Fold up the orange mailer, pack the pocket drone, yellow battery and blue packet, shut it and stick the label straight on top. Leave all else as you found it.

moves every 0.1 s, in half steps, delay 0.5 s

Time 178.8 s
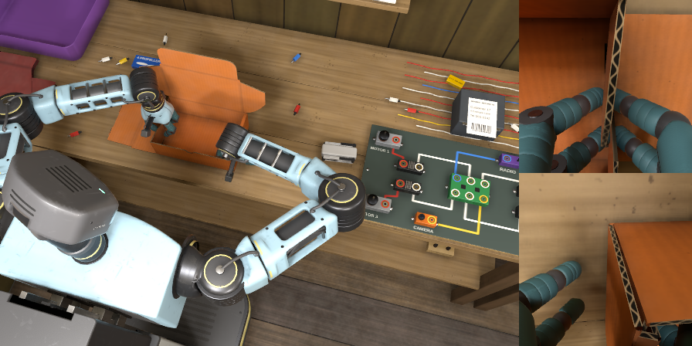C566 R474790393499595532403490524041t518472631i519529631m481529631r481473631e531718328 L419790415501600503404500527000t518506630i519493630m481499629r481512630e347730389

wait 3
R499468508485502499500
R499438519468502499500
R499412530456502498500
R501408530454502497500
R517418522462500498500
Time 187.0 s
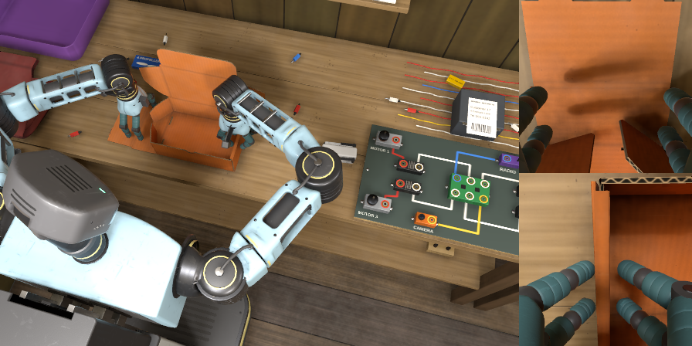C566 R473783400500600500403500526014t518485631i519516631m481516631r481484631e521715341 L405787419499600500526500596094t518555631i519445631m481445631r481555631e336727386

Ri500495500m500495500 L560498482
Ri500495500m500495500 L556498483
Rt500511496i500487494m500487494r500515494 L551498483r500502500
Rt500520490i500475484m500475484r500529485 L535498488m500498500
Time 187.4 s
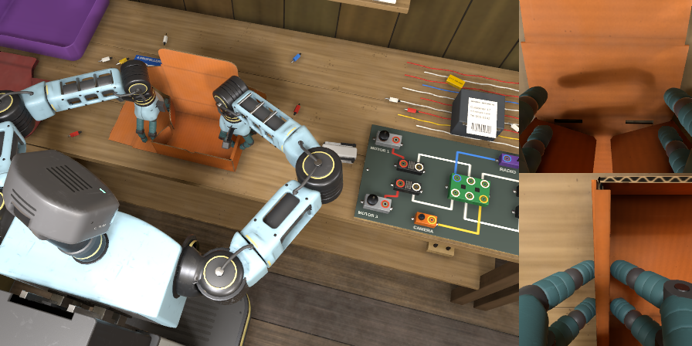C566 R474783400500600500404500526009t518485632i519510631m481510631r481485632e521715341 L416787416500600500526500597094t518555631i519445631m481445631r481555631e345728389

Rt500527485i500466474m500467474r500539475 L520500493
Rr500537476 Lm500498500
Rt500525486
hold
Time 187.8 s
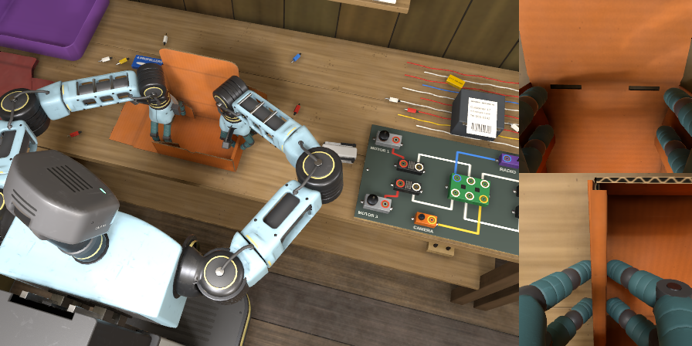C566 R474783400500600500403500526006t518485632i519507632m481507632r481484631e521715341 L425787413499600500526500596094t518555631i519445631m481446631r481554631e351728390

hold
L474498505t500488500i500511500m500511500r500489500
L451496511
L432492517t500489500i500511500m500511500r500489500
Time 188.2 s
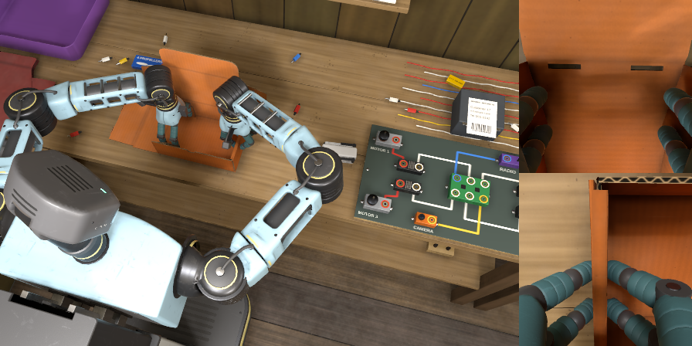C566 R474783400500600500403500526003t518487630i519506631m481506630r481487631e521715341 L429787412500600500526500596094t518555631i519445631m481444631r481555631e355728390

L423486517t500489500i500510500m500511500r500490500
L415478521t500488500i500511500m500511500r500489500
L405470524498496499500t500488500i500511500m500511500r500489500
L403468525493476497500t500488500i500511500m500512500r500489500
L405472524488452493500t500488500i500512500m500512500r500488500
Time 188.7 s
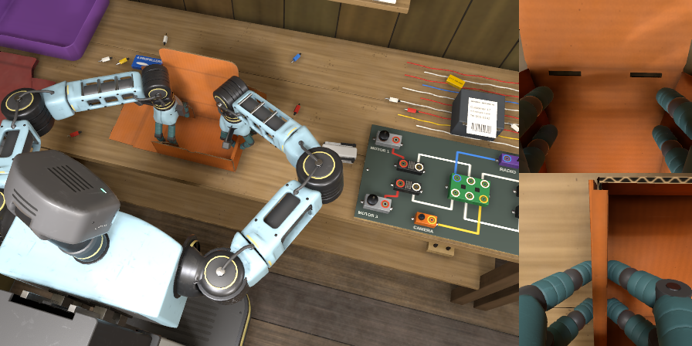C566 R474783400500600500403500526003t518487630i519506631m481506630r481487631e521715341 L426787413500600500526500596078t518546631i519452632m481451632r481548632e353728390

L417480520482430491500t500494500i500513500m500512500r500487500
L432486517480416490500t500495499i500506499m500506499r500494499
L443492514478410490500i500506499m500506499r500494499
L450496513479408488500t500493498i500508497m500508497r500492497
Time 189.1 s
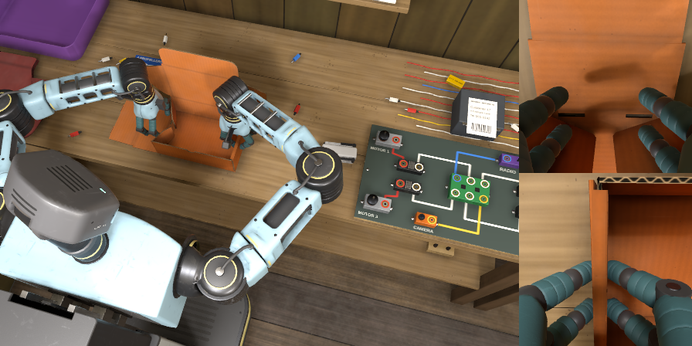C566 R474783400500600500403500526003t518487630i519506631m481506630r481487631e521715341 L412784417500600500526500597053t518533631i519464632m481464632r481536632e341726388

L453502512479408488500t500499500i500503500m500503500r500497500e460502476
L453506512477408487500t500495499i500509498m500509498r500491498e459500473
L453512510477408487500t500502501i500498501m500498501r500502501
L454516508477408487500i500498501m500498501
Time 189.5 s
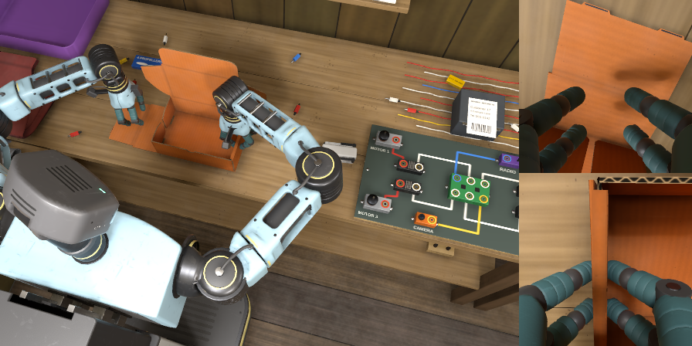C566 R473783400500600500403500526003t518487630i519506631m481506630r481487631e521715341 L398780421506600493493508599030t518522631i519476632m481476631r481523632e329726384

L456520509479408488500r500504501
L459520508479414488500
L472514506486438492500
hold
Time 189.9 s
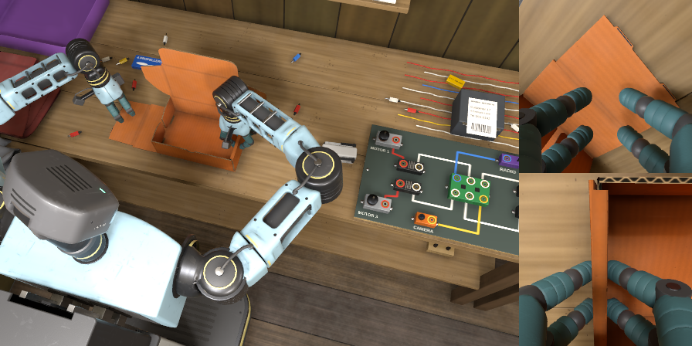C566 R473783400500600500403500526003t518487630i519506631m481506630r481487631e521715341 L390780423519597487444521580020t518518630i519482630m481482630r481518630e322726379

L496502499
R501500498
Rt500524487i500466473 L499498497500500500500
L499498497
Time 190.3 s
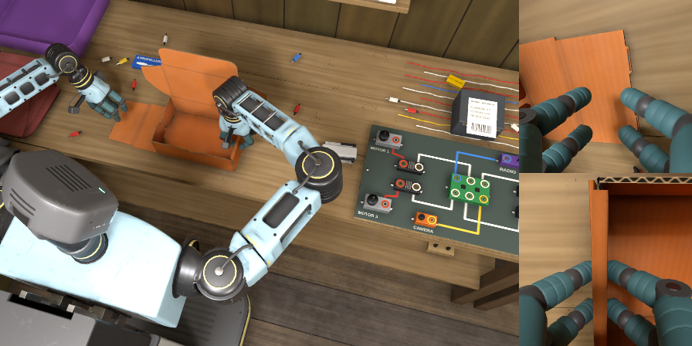C566 R473783400500600500403500526003t518487630i519506631m481506630r481487631e521715341 L383783425533594488414535538023t518520631i519481631m481481631r481520631e314727373

L503508497
L511524498
L513534499
L511534498
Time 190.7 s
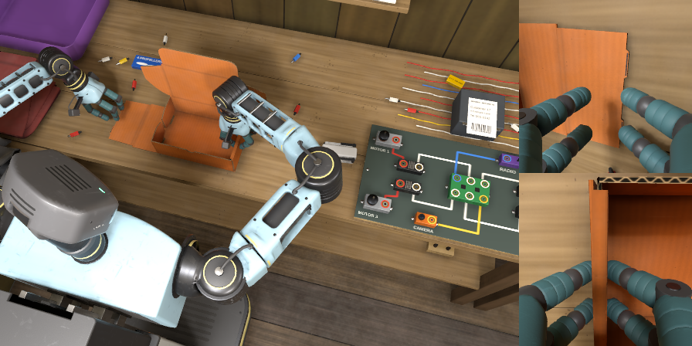C566 R473783400500600500403500526003t518487630i519506631m481506630r481487631e520715341 L381784425536593490410537524023t518520631i519481631m481481631r481520631e312727372

L508526497
L508514495
L512506496
L515500495
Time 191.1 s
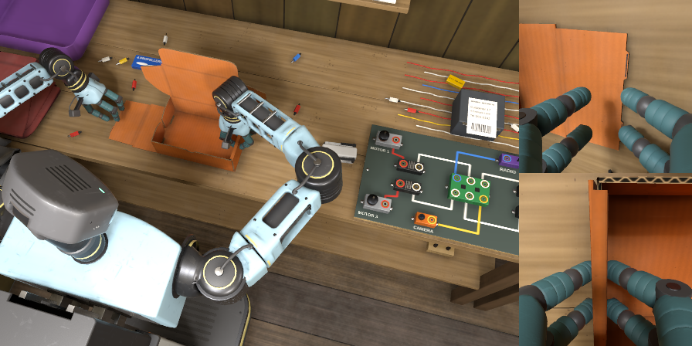C566 R473783400500600500403500526003t518487630i519506631m481505630r481487631e520715341 L381786425536593490411537524023t518520631i519481631m481481631r481520631e313727372

L515496495
L513492494
L513488494499500497500
L510480495500500496500t500498500
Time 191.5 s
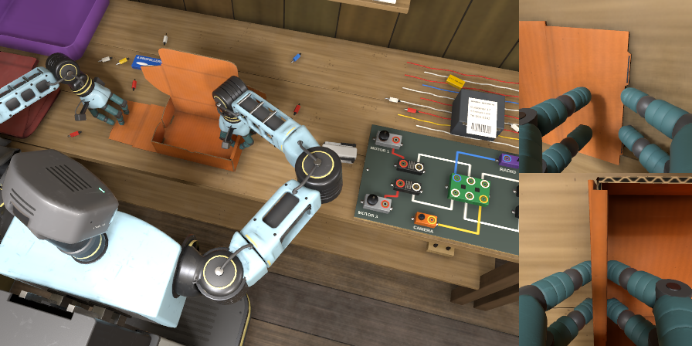C566 R473783400500600500403500526003t518487630i519506631m481505630r481487631e520715341 L383791425536593490411537524023t518520631i519481631m481481631r481520631e314729373

L508470497497500486500
L508462497494500476500t500497499i500502500m500501500
L512458496491500467500t500493498i500507498m500506498r500492498
L516456493489500462500t500491497i500509497m500509497r500489497
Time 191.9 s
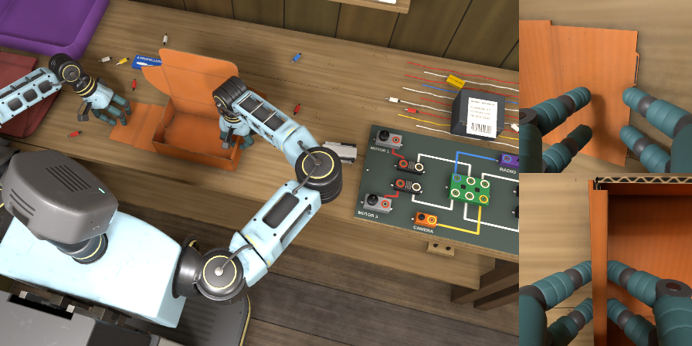C566 R474783400500600500404500526003t518487630i519506631m481505630r481486631e520715341 L385790425536593490410537524025t518522631i519481631m481481631r481521631e315729373

L520458493490500460500
L527462491491500462500t500492498m500504499
L531468491493500469500i500501500
L534476490t500494499i500501500m500501500r500491498
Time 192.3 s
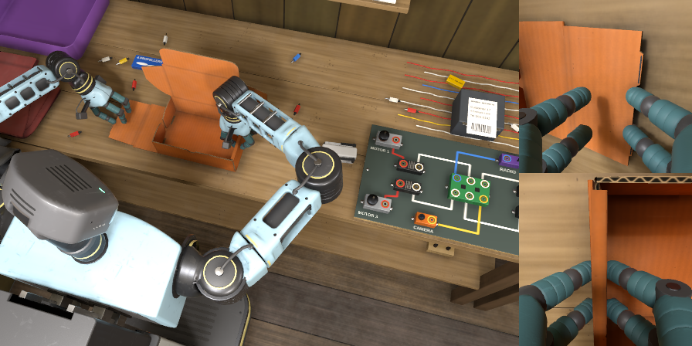C566 R474783400501600500404501526003t518487630i519506630m481505630r481486631e521715341 L386786425543590488414544523027t518525632i519481631m481481631r481524632e313729372

L522484493498500493500t500495499i500502499m500503499r500492498
L496490500503500508500t500499501i500501500m500501500r500496500
L467506507507500522500t500502502i500497501m500497501r500501501
L446530511509500531500t500507503i500490503m500490503r500509503
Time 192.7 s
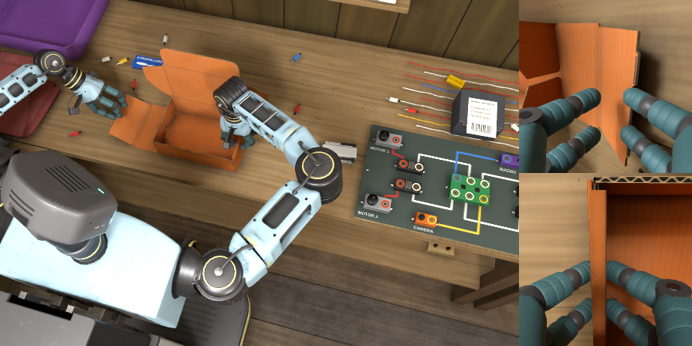C566 R474783400501600500404501526003t518487631i519505630m481505630r481486631e521715341 L388779424558580484423560521015t519521630i519489628m481489628r481520630e312729370

L449540510508500529500
L467530507505500519500t500504501m500493502
hold
hold
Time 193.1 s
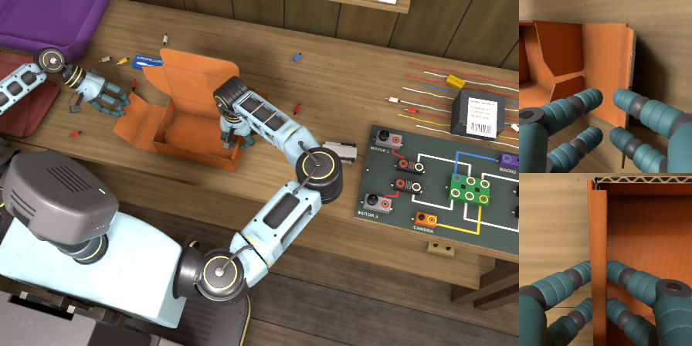C566 R474783400500600500404500526003t518487630i519506630m481505630r481486631e520715341 L391775423562576483426565520007t519513628i519490628m481490628r481511628e312729370

L499500497r500501500
hold
hold
hold
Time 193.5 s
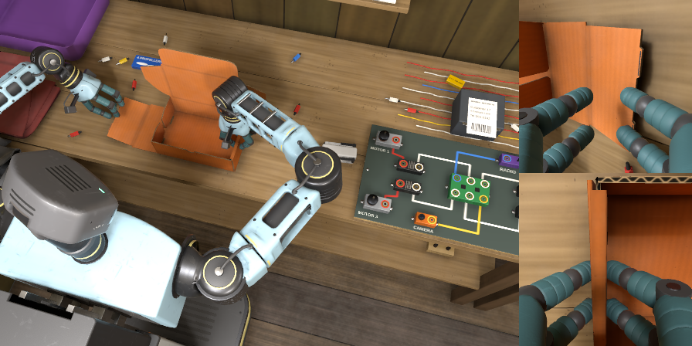C566 R473783400500600500403500526003t518487630i519506630m481505630r481486631e520715341 L383781426550586486417551523023t519520631i519481631m481481631r481519631e311728370

hold
L503500497
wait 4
L500524496501498503500
L498548493
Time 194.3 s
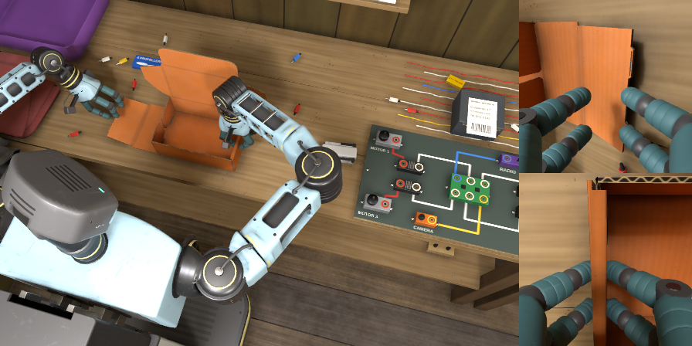C566 R473783400500600500403500526003t518487630i519506630m481505630r481486631e520715341 L382781426549586487417551523023t519520631i519481631m481480631r481520631e311728370

L501554492500498500500
L504540495500498496500
L513520494499500491500
L523506492497500490500
L532496489498500489500
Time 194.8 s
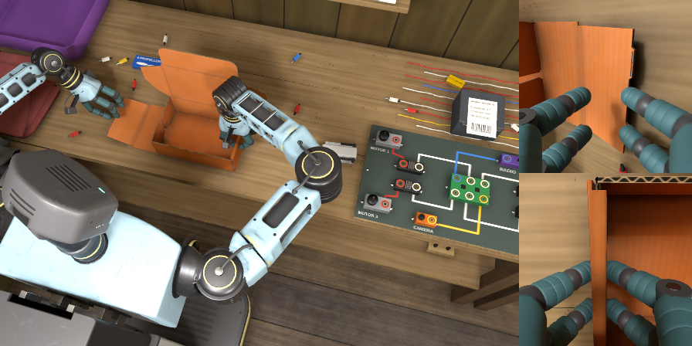C566 R473783400500600500403500526003t518487630i519506630m481505630r481486631e520715341 L382782425549586487417550523023t519520631i519481631m481480631r481520631e311728370

L537486488496500488500
L536456490496500483500e502490505
L534424490494500476500
L537400488492500465500
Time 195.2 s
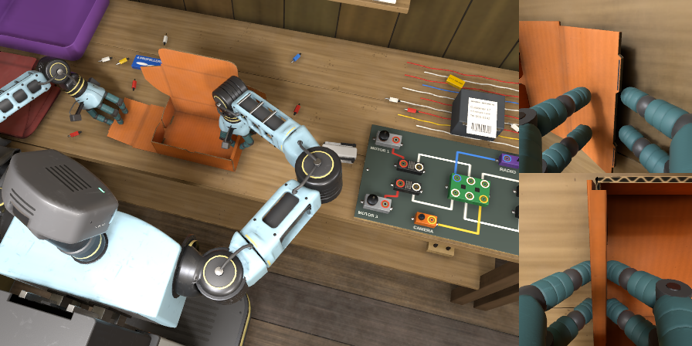C566 R473783400500600500403500526003t518487630i519506630m481505630r481486631e520715341 L383790425551585487418552522023t519520631i519481631m481480631r481520631e312731370

L542396486488500454500
L551402483486500443500
L563412481483500433500
L570426480481500426500
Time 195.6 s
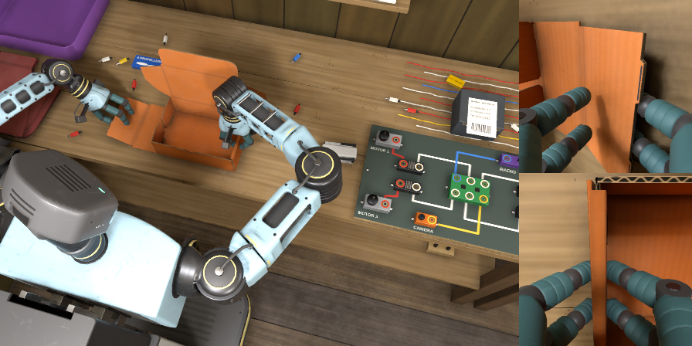C566 R473783400500600500403500526003t518487630i519506630m481505630r481486631e520715341 L389786423557581485422559520024t519520631i519480631m481480631r481520631e312730370

L577442478480500424500
L584464477480500424500
L588486478481500426500t500498500
L569516482486498443500t500498499
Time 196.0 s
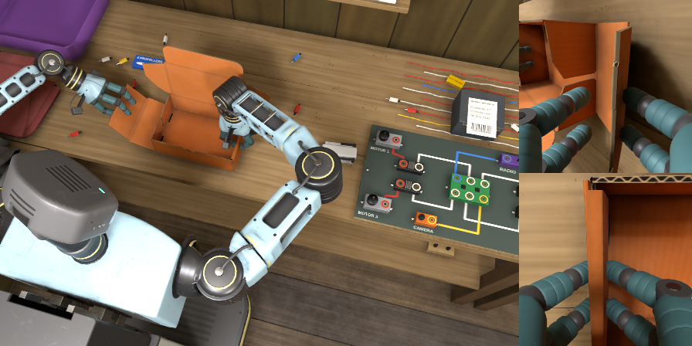C566 R473783400500600500403500526003t518487631i519505630m481505630r481486631e521715341 L396771421573566481436575516024t519521631i519480631m481480631r481520631e311729369

L544540487t500497499m500502499
L518554492500498496500
Rt500524488i500467474 L499556497505498519500
L492540499507500522500
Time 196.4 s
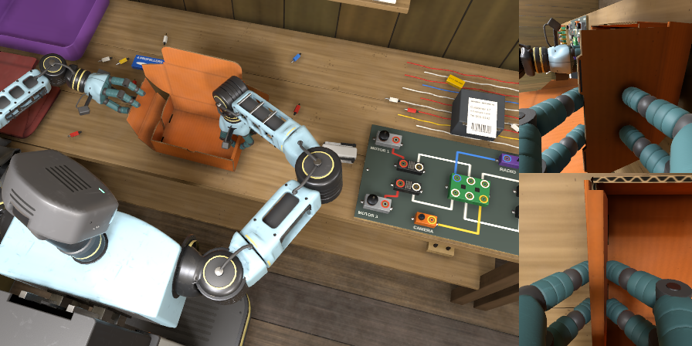C566 R473783400500600500403500526003t518487631i519505630m481505630r481486631e520715341 L408760418592529475472596507026t519521631i519479631m481479632r481520631e313735369

L494522500
Lt499502501r500502501
L501502498
Lt500503501r500502501
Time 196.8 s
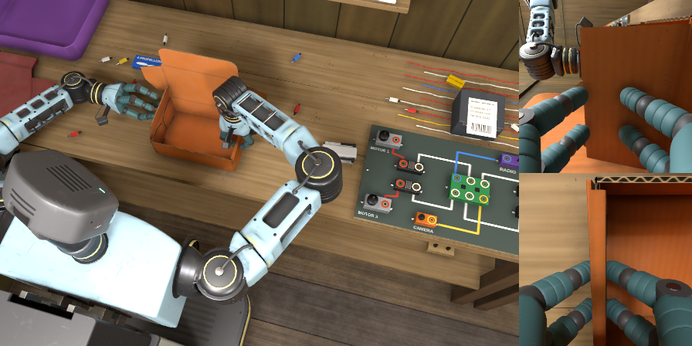C566 R473783400500600500403500526003t518487630i519505630m481505630r481486631e520715341 L417764416597505474495600501024t519519630i519479631m481479631r481519631e319745370

Lt500503501r500502501
Lr500502501
L503504497503498514500t500508501i500496500m500496500r500507501
L506516496510500536500t500509501r500508500
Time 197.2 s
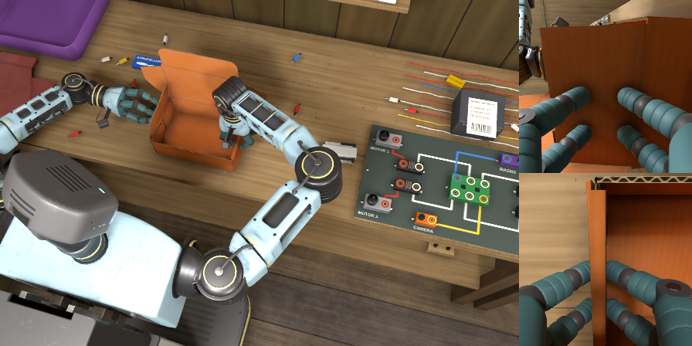C566 R473783400501600500403501526003t518487631i519505630m481505630r481486631e520715341 L416769416596515475486599504022t519518630i519480631m481480631r481519631e318744370

L510522495514500557500t500509501
L513522494518500569500i500498500r500504500
L515516495519500574500t500499500i500499500r500499500
L515512495521500574500
L517510496521498574500t500496499i500501500
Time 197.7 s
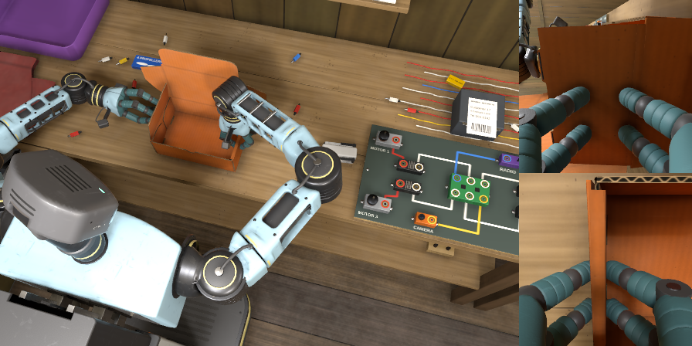C566 R473783400501600500404501526003t518487631i519505630m481505630r481486631e520715341 L416770416595517475484599504025t518520631i519479631m481479631r481520631e318743370

L517510496520498576500i500502500
L519510496520498576500m500503500
L519512496522500577500i500503499
L517514496522500577500i500503499m500503500
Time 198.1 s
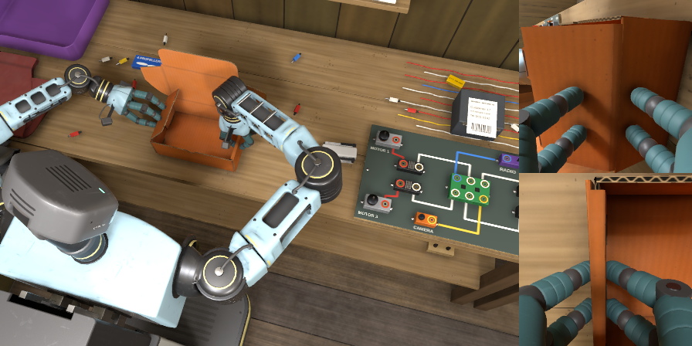C566 R473783400501600500403501526003t518487631i519505630m481505630r481486631e520715341 L417774415583550477451586513038t518528632i519474631m481475631r481526631e318735374

L517518496522500577500
L515530495518500569500
L512546496515500555500
L508546495510500536500i500501501
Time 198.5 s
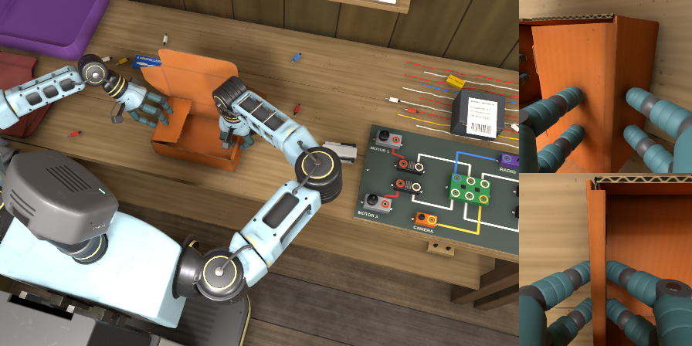C566 R473783400501600500403501526003t518487631i519505630m481505630r481486631e520715341 L419776415555582485421557521034t518524631i519474631m481474631r481524631e325726381

L504534495505500519500
Li500500501
hold
hold
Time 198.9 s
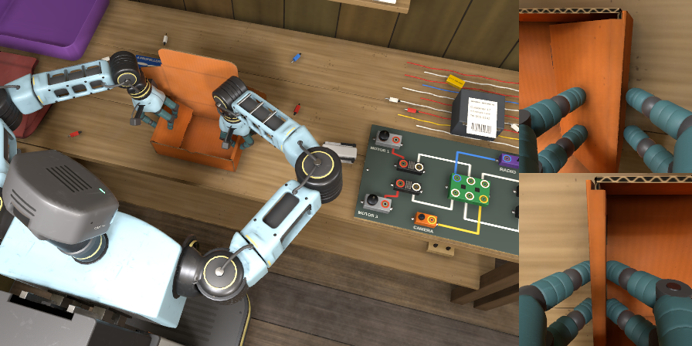C566 R473783400500600500403500526003t518487631i519506630m481505630r481486631e520715341 L421781415512599497404513525031t518524631i519477630m481477631r481524631e345719390

Lm500500501
Lt501500500r500494499
L496500499r500494500
L494500498t500496499i500508498m500508498r500494498
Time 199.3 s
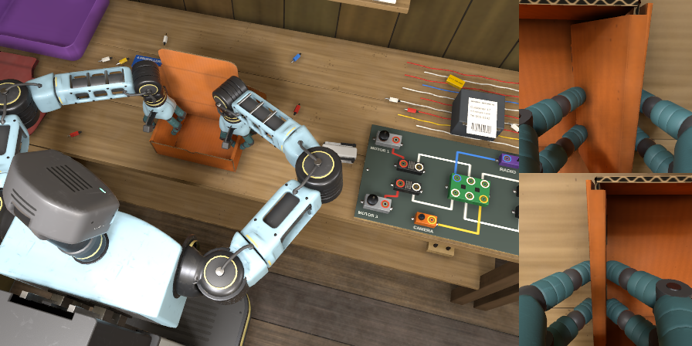C566 R474783400500600500403500526003t518487631i519506630m481505630r481486631e520715341 L422786415500600500403500526032t518525631i519476631m481476631r481525631e350720390

L494500498t500486496i500523492m500523491r500479492
L494500500t500477491i500536482m500536482r500467483
L494498500t500477490i500533481m500534481r500464480
L494496500i500528484m500528485
Rm500468476r500537475 L494496498500500500500t500482492i500523487m500523487r500469482
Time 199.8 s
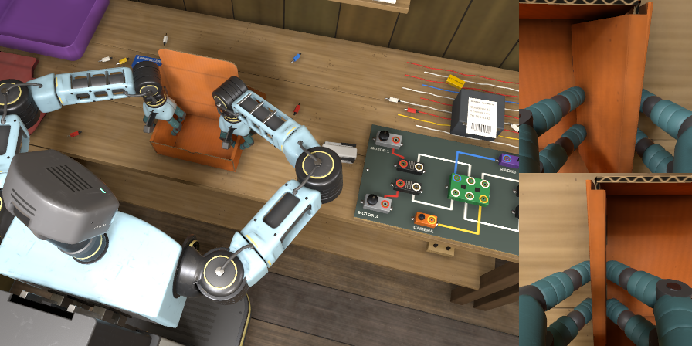C566 R474783400500600500403500526003t518487631i519506630m481505630r481486631e520715341 L422786415500600500403500526032t519525631i519476632m481475632r481523631e350720390

L496496499t500486494i500518490m500518490r500473484
Lm500519489
hold
hold
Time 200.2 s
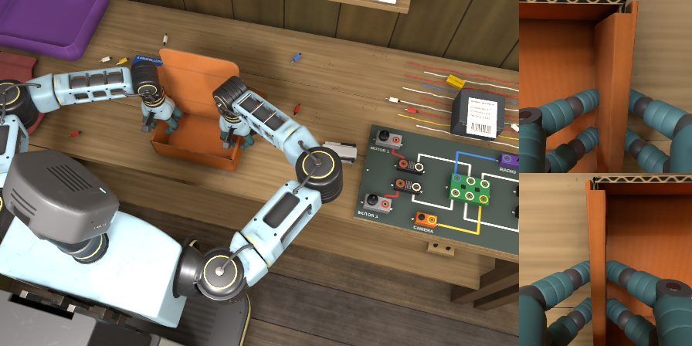C566 R474783400501600500403501526003t518486631i519505630m481505630r481486631e520715341 L420786415500600500403500525004t519513627i519493626m481493626r481512628e349720390

hold
L499502497
L499506497
L499508497
L501510498
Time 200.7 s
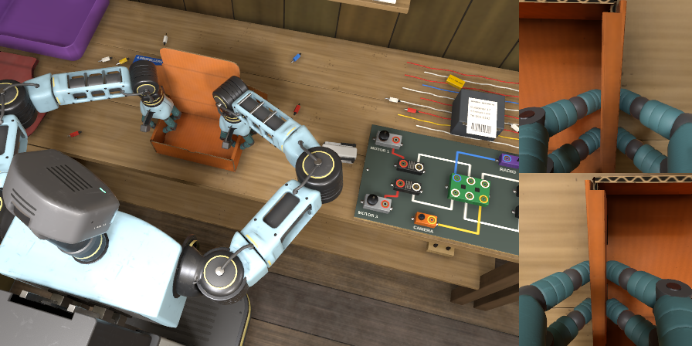C566 R474783400500600500403500526003t518487631i519505630m481505630r481486631e520715341 L420786415500600500403500525003t519512627i519493626m481492627r481512628e348720390

hold
hold
hold
L501506498t500492496i500511495m500511495r500481490
Lt500497499i500504499m500504499r500488495
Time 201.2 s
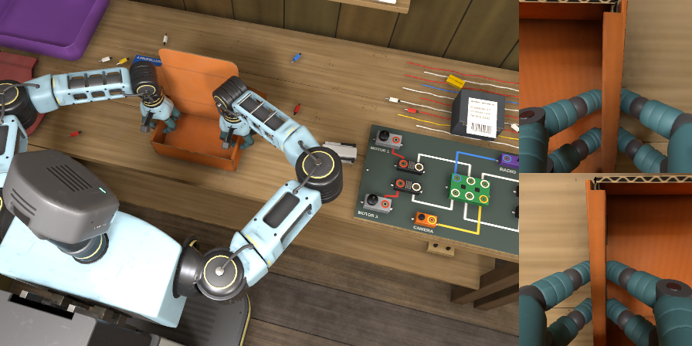C566 R474783400500600500403500526003t518487631i519506630m481505630r481486631e520715341 L420787415500600500403500525003t519512627i519493626m481492627r481512628e348720390

L499508497t499500500i500499501m500499501r500493497
L499510497t500502501i500496502m500497502r500496499
L499512497t500503501i500495502m500495502r500499500
Lt500504501i500495501m500495501r500501500
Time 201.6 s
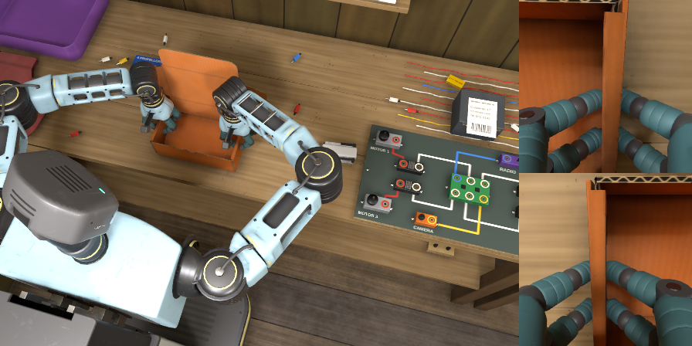C566 R474783400500600500403500526003t518487631i519506630m481505630r481486631e520715341 L420787415500600500403500525004t519512627i519493626m481492627r481512628e348721390

L501504498t500502502i500501500m500501500r500500501
Lt500499501m500503499r500498500
Lm500503500r500498501
Lt500499500i500501500r500498500
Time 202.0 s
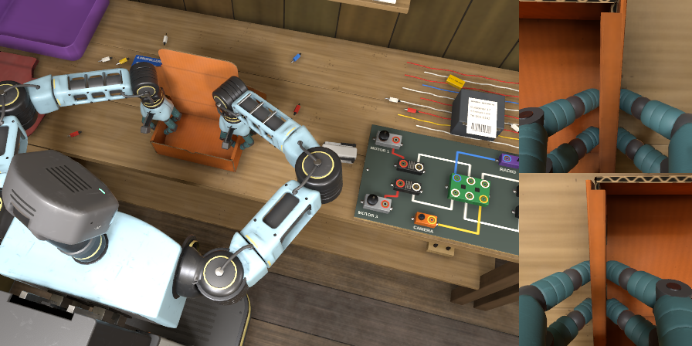C566 R474783400500600500403500526003t518487631i519506630m481505630r481486631e520715341 L420788415500600500403500525010t519514628i519488629m481488629r481512628e348721390

hold
hold
Lr500498500
Li500500501
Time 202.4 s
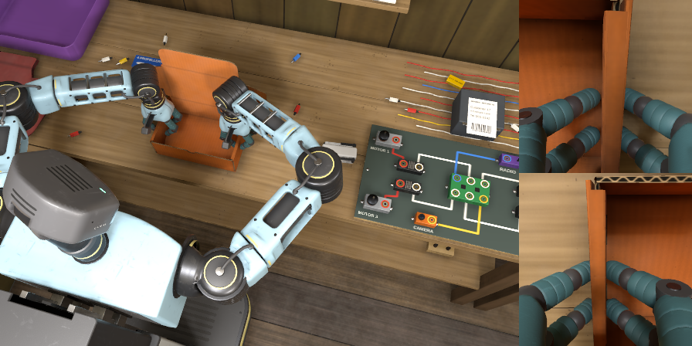C566 R474783400500600500403500526003t518487631i519506630m481505630r481486631e520715341 L420789415500600500403500525011t519516630i519489629m481488629r481514629e348721390

hold
L498500499
Lt500499500
Li500501500
hold
Lm500501500
hold
Lt500501501i500499500m500499500r500499500
Lt500505501i500493501m500493501r500505501
Lt500510501i500486501m500487501r500511501
Lt500511501i500485501m500486501r500513501
L499498497m500490501
Li500495500
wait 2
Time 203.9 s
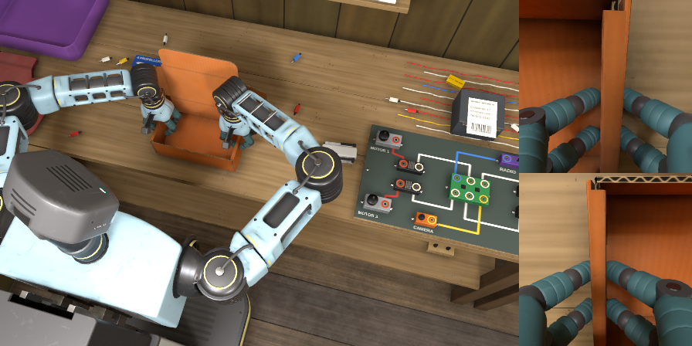C566 R474783400500600500403500526003t518487631i519506630m481505630r481486631e520715341 L420789415500600500403500525016t519518630i519486630m481485630r481515630e348721390

hold
hold
L499494497
L499486497
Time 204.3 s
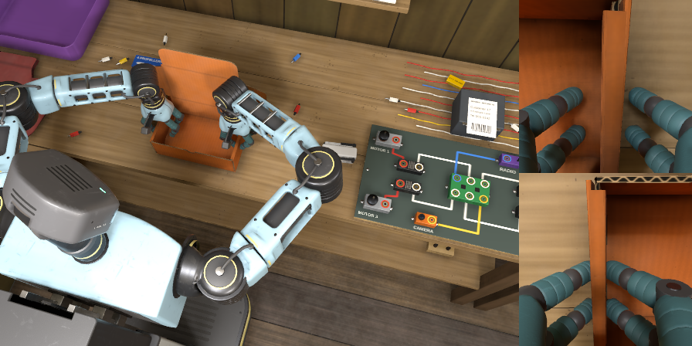C566 R474783400500600500403500526003t518487631i519506630m481505630r481486631e520715341 L419789415500600500403500525037t519527631i519473631m481473631r481527631e348721390

L499476497
L499472497
L499476497
hold
L498492499
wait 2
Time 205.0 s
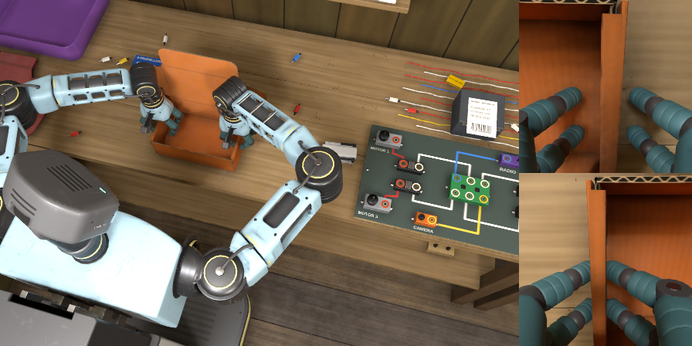C566 R474783400500600500403500526003t518487631i519506630m481505630r481486631e520715341 L419787415500600500403500525037t519527631i519473631m481473631r481527631e347720390

hold
L498464499
L494430500
L474416505
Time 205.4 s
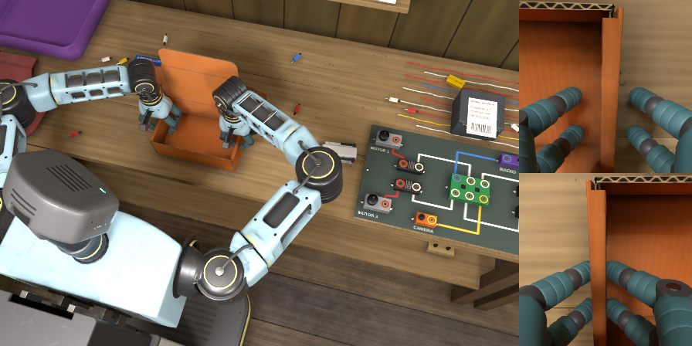C566 R474783400500600500403500526003t518487631i519506630m481505630r481486631e520715341 L419784415500600500403500525037t519527631i519473631m481473631r481527631e347719390

L456428509
L459454508
hold
hold
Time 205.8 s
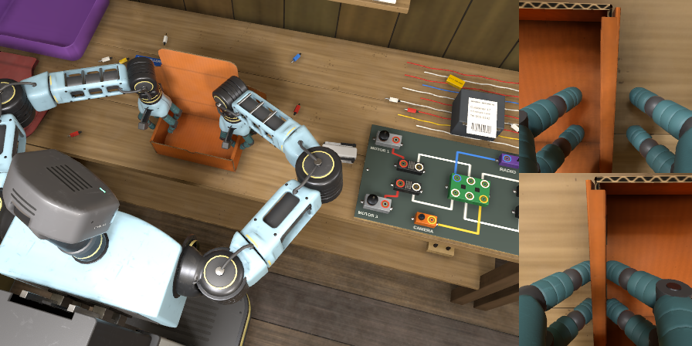C566 R474783400500600500403500526003t518487631i519506630m481505630r481486631e520715341 L419782415500600500403500525037t519527631i519473631m481473631r481527631e347719390

hold
hold
L500504496
L500508496499502502500
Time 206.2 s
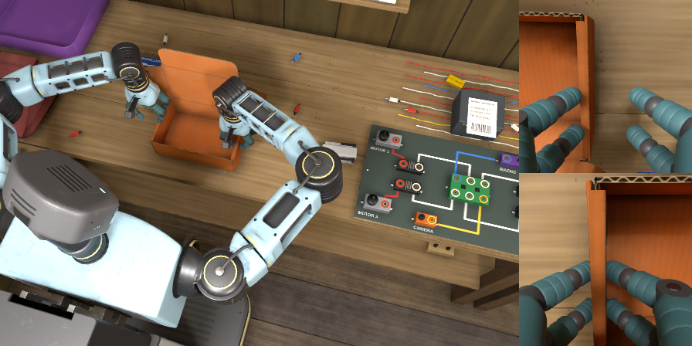C566 R473783400500600500403500526003t518487631i519506630m481505630r481486631e520715341 L413770417501600500403501525037t519527631i519473631m481473631r481527631e341714389

L500512496
L499514497
L501516498e504502501
Re497494501 L501518498e502502501
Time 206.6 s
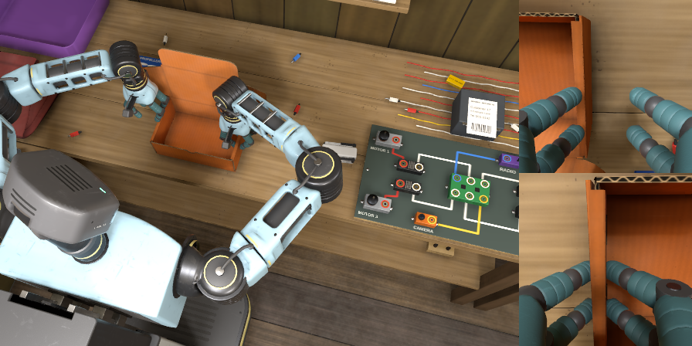C566 R473783400500600500403500526003t518487631i519506630m481505630r481486631e520715341 L413770417500600500403500525037t519527631i519473631m481473631r481527631e341714389

L499520497
L499524497
L496526499
L496528499i500498501m500498501
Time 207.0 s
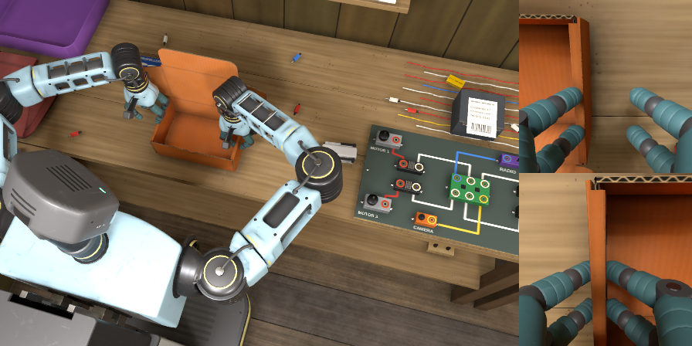C566 R473783400500600500403500526003t518487631i519506630m481505630r481486631e520715341 L413772417499600500404500526037t519527631i519473631m481473631r481527631e342714389

L494526500
Li500497502m500496502
hold
Li500496503
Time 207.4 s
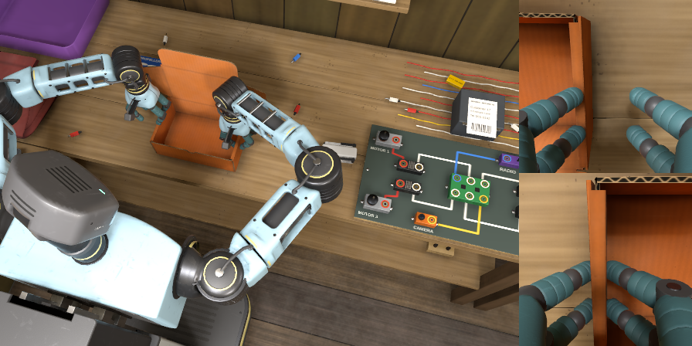C566 R473783400500600500403500526003t518487631i519506630m481505630r481486631e520714341 L413774416501600500404501526036t519527631i519475630m481475630r481527631e342715389

Lm500495503
hold
Li500496503m500495503
hold
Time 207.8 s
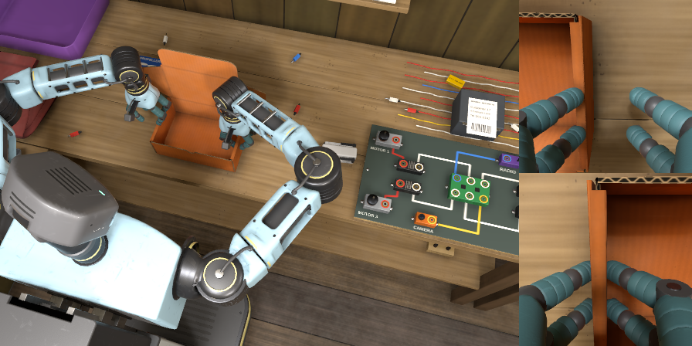C566 R473783400500600500403500526003t518487630i519506630m481505630r481487631e520714341 L413774416502600500404502526036t519527631i519475630m481475630r481527631e341715389

Rt500512495i500481489m500482490r500521490 Li500495503m500494503
Rt500501500i500501500m500499500r500499500
Rt500498500i500502500m500502500r500498500
Rt500496500i500503500m500504500r500496500 Lm500494502
Rt500490500i500514500m500515500r500490500 Li500495502
Rt500477500i500530499m500530499r500477500
Rt500472500i500535500m500534500r500472500 Lm500493502
Rt500481500i500525500m500524500r500480500 Li500494502
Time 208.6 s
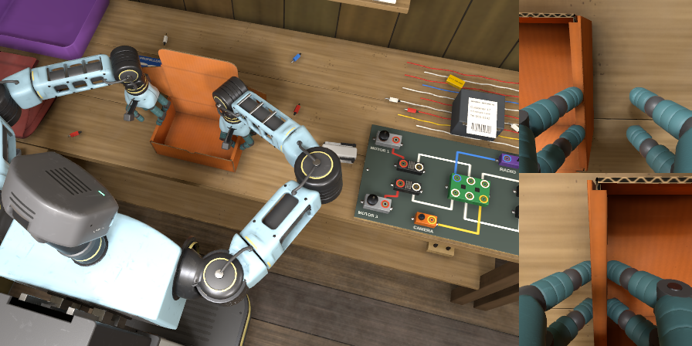C566 R474783400500600500403500526005t518486631i519507631m481507631r481486631e520714341 L413774416502600500404502526037t519527631i519474631m481474631r481527631e341715389

hold
hold
hold
hold
